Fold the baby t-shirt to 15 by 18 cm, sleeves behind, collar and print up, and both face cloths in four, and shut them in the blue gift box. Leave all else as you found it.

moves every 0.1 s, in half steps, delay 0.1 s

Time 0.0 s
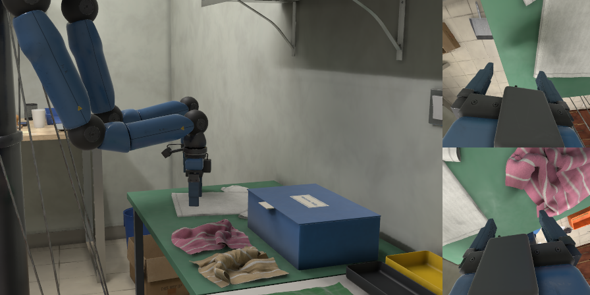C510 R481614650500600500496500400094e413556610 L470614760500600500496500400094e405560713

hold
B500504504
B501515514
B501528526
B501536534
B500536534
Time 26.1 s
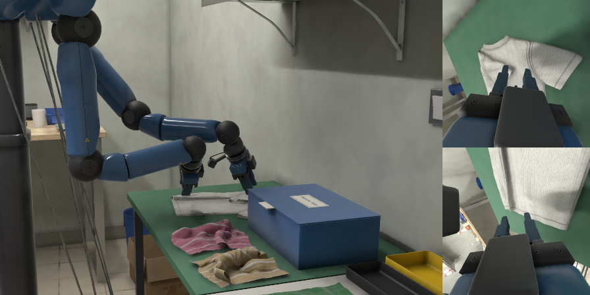C510 R470617699484570569517571432034e408580624 L526617700535587536480544412034e430557705

R500500493498500501500 L497500502
R504498483496502500500 L492498502497498502500
R505498471493504500500 L484498505495494503500
R508498460489506502500 L476496510494492506500
R515498448487510501500 L465498512491492508500
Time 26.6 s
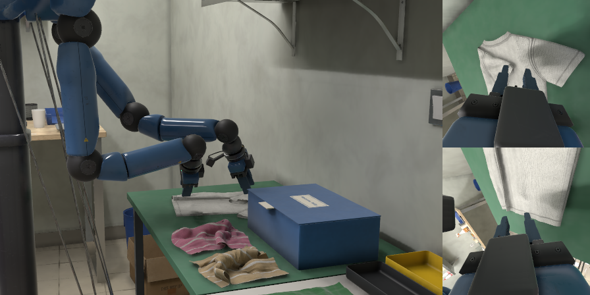C510 R471616693485574566514567427034e407580623 L522617701531589534483541410034e428559707

R519498439482510502500 L461498512487490510500
R524498436479510501500 L458498512487488510500
R528498438478512502500 L455498511486486511497
R532498445478512502500 L453500508486486511497
R537498456477512500500 L454500505486486511500
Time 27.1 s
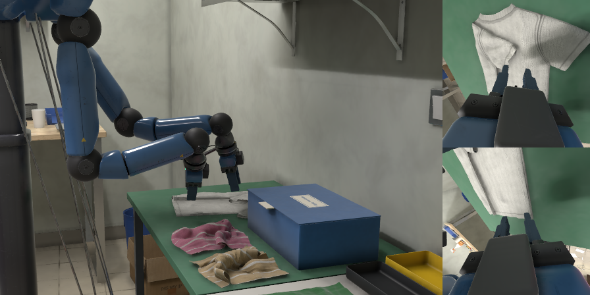C510 R478616676490585552504553415034e408580624 L510616704519595525490527404034e422564711

R538500470477512500500 L453500503486486511500
R538502481478514502500 L454500502486488511500
R543502490478514502500 L453502501486488511500
R549502496479514501500 L455500500486486511500
R556502499479514501500 L457500498487488510500
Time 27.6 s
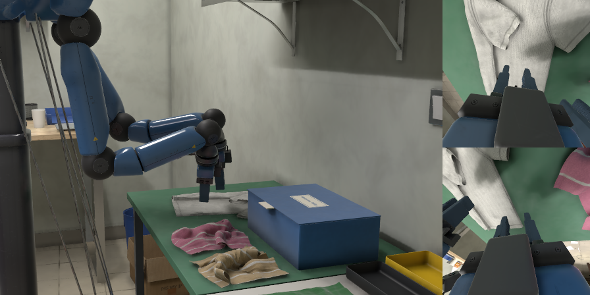C510 R490616671495594534492534406034e419579627 L497617705507599513500513401031e416568715

R560502498479516501500 L457502496490490506500
R563504499479516501500 L456508490493492504500
R562504502480514498500 L456512482495492503500
R560502503480514498500 L458516474494492501500
R559504504481514500500 L457520468494494501500
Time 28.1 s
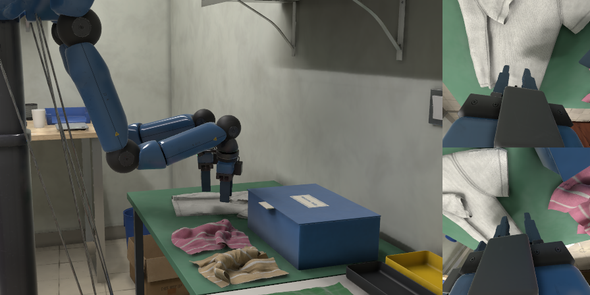C510 R507618671498599516478515404034e435575634 L485619701503600506508506401031e407573717

R557510505484514501500 L457524461495494503500
R553518510486516499500 L458526455495492503500
R549528514489514497500 L460528454496492500500
R545534517492512498500 L462528453496494500500
R537532515492510498500 L468522459497496502500
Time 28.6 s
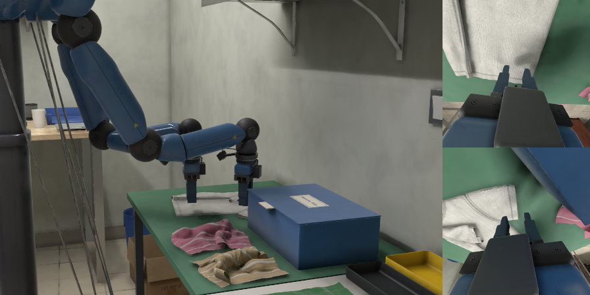C510 R522624674499600503465503406034e449568641 L474626689501600502515502401031e399576715

R529528513493508497500 L476518468497496502500
R518520510496506498500 L485514479
R510510505 L489508486
R504504502500502500500
hold
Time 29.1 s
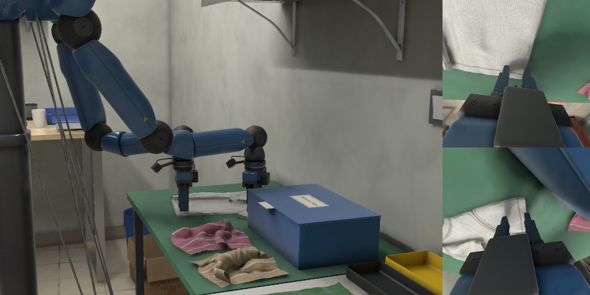C510 R527629676500600500461500408034e454564644 L470630683500600500517500401031e397576715

hold
R500504500 L500504500
R500508500 L499506498
R500510500 L499508498
R500512500 L498510497
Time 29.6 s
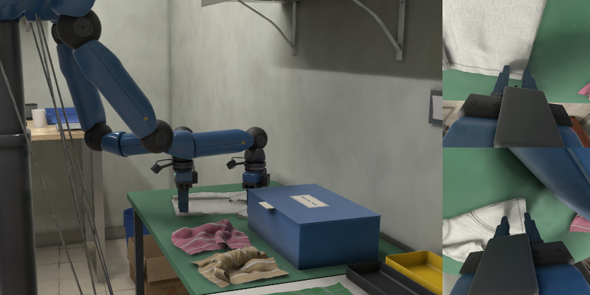C510 R527630677500600500460500408034e454564644 L470631683500600500516500401031e397576715

R498514501 L498512497
R498514501 L499512498
R500512500 L499510498
R500510500 L499508498
hold
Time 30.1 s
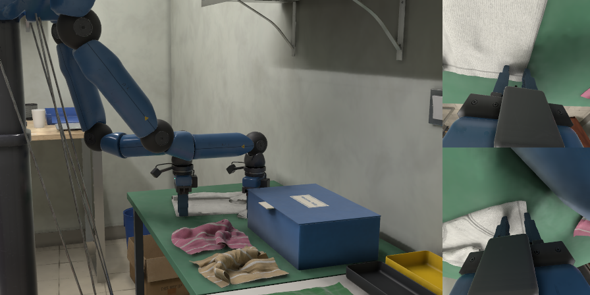C510 R527634677500600500461500408034e454564644 L470634682500600500516500401031e397576715

hold
hold
R501504502500500500496 L500504500498500501496
R501504502500500500492 L499504503498500501492
R502504503 L499504506
R502504503500500500495 L499504506500500500492
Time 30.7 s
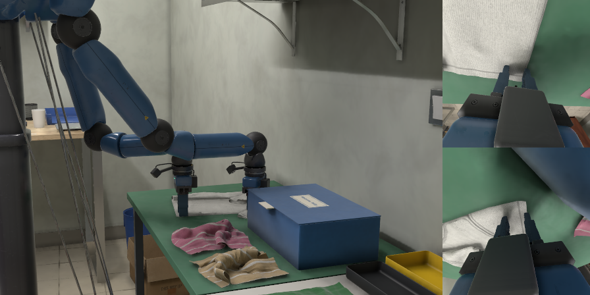C510 R527634677500600500461500408026e455563645 L469634683500600500516500401023e396576715

R500504504
R500504504500500500496 L500504504500500500496
R503504505 L499504506
R503504505500500500496 L499504506500500500496
L500504507
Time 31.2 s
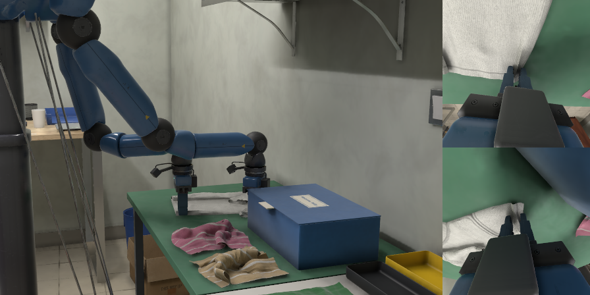C510 R527634678500600500461500408015e455563646 L469634684500600500516500401011e396576715

R500504504501500502496 L500504507498498501497
R500504504 L499504506
R502504503500500500497 L499504506500500500497
R502504503 L499504506
R500504504500500500497 L499504506
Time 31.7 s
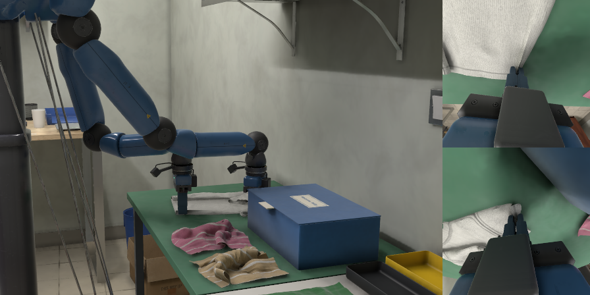C510 R528634679500600500461500408007e456562646 L469634685500600500517500401004e395577716

R500504504
R502504503500500500503
R502504503
hold
hold
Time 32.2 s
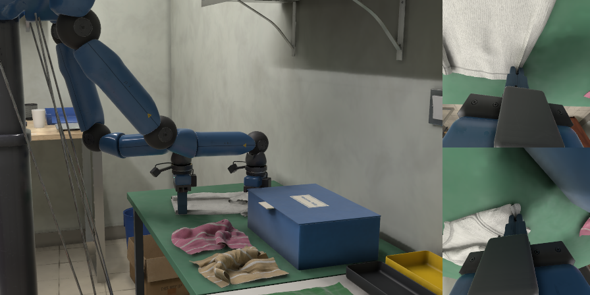C510 R528634680500600500461500408005e457562647 L469634685500600500517500401004e395577716

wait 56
R500502500 L499502503
R500500500
R501494502 L501500502
R499488503 L501496502
R499482503 L499494503
R498478504 L498492501
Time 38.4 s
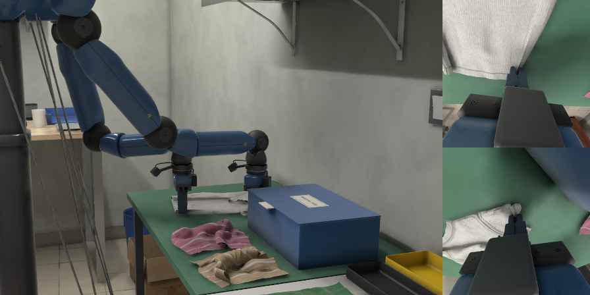C510 R528632680500600500461500408005e456562647 L469633686500600500517500401004e395577716

R497474507499496498500 L498488501497500499500
R497470511496490498500 L498488504493500500500
R496468517493484497500 L498488508489500497500
R496466521492480495500 L499486510486500497500
R495466526490478495500 L499486510485500498500
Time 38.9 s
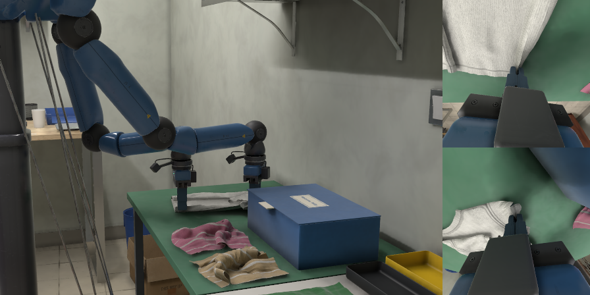C510 R527624683503600497469497405005e455562649 L469630687501600494517494402004e392577718

R495468529490478495500 L497486511483500499500
R493470535491478494500 L497488511482500497500
R493474537491478494500 L498490513483500496500
R492478540490476495500 L496492517485500498500
R491482543490476495500 L496492517485500498500
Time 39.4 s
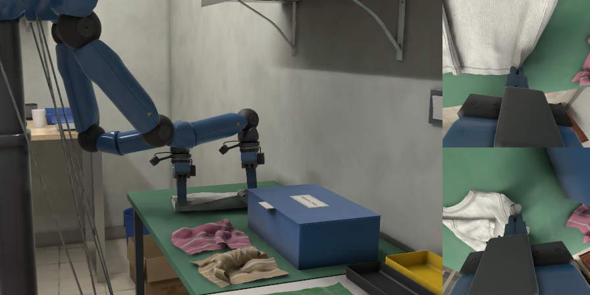C510 R526616693510599489490490401005e453560655 L468627690504597478516478404004e388579722

R492486545491478494500 L498494515483500496500
R492490545491478494500 L496496517483500496500
R492494545491478494500 L496496517483500499500
R491498546491476494500 L496498517483500499500
R490502544490476492500 L496502517485500498500
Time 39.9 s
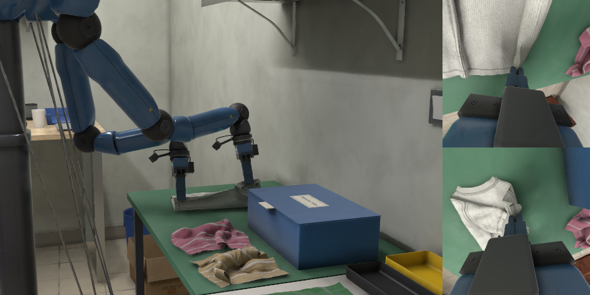C510 R523613705519597483511481403005e452557663 L467625695506593462516462409004e384579724

R491506543490478492495 L496502517483500496500
R492512540491478494500 L498502515483500496500
R493514537491478494500 L498504515485500498500
R493518535491478494500 L497506514485500498500
R494520532491476494500 L497508511483500496500
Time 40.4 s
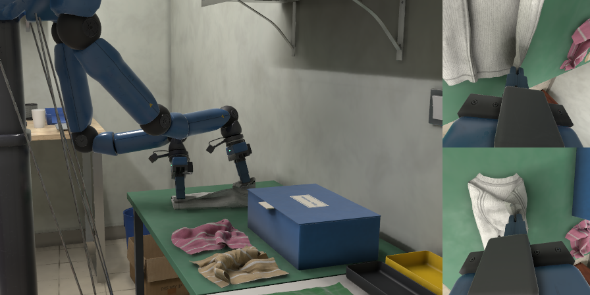C510 R521616716530593480530471409003e450554670 L467626699509585449514448416004e381580726

R495522526491476494500 L499508510483500496500
R496524524491478494500 L498508508485500498500
R494524518492480495500 L499508506485500498500
R497522511492482495500 L500508504487500498500
R498520508493484497500 L499506503489500497500
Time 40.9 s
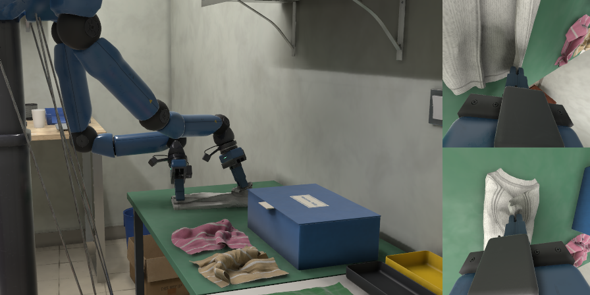C510 R520622723539590479546461420003e448552675 L466629702511576436513435425004e381580727

R499516506495486496500 L499506503492500498500
R499514503496488498500 L498506501493500500500
R500512500496492498500 L500504500494500499500
R501506502499494498500
L500502500497500499500
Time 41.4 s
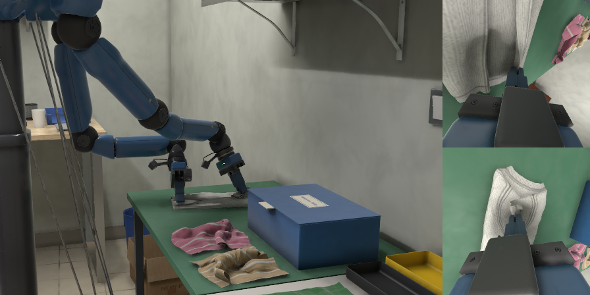C510 R520627724544588479553456427003e447552675 L466630702512571431512430430004e381580727

R499502498
hold
R500500500499500498500
hold
hold
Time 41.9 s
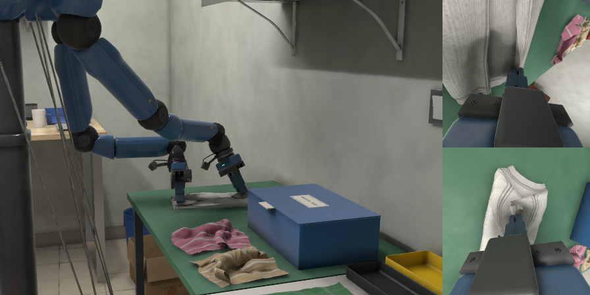C510 R520627724544587480554456428003e447552675 L466630702512571430512429430004e381580727

R501500497 L500498496
R500500493 L500498493
R501502490 L500500493
R502502492500500500510 L500500493500500500510
R500502496498500501506 L501500494500500500505
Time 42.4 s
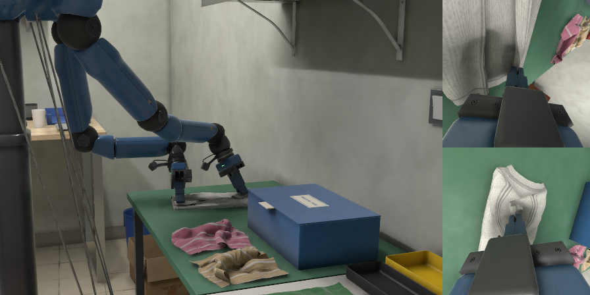C510 R520627723544587480554456428003e447553674 L466630701512571430512429430004e381580727

R499500498
hold
hold
hold
hold
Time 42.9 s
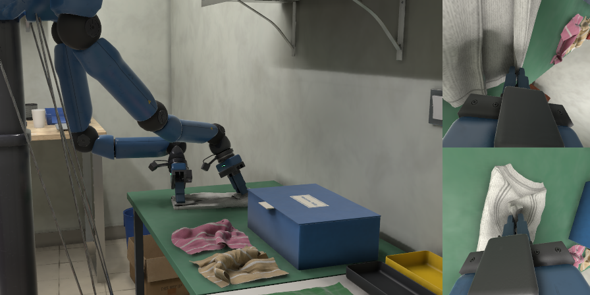C510 R520628722544587479554456428009e447553674 L466630700512571430512429430008e381580727

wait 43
R500500500500500500508 L499498498500500500509
R502498496 L499496498
R504496495500500500517 L500494496500500500518
R503496493 L500494493
R505496492500500500514 L500496493500500500508
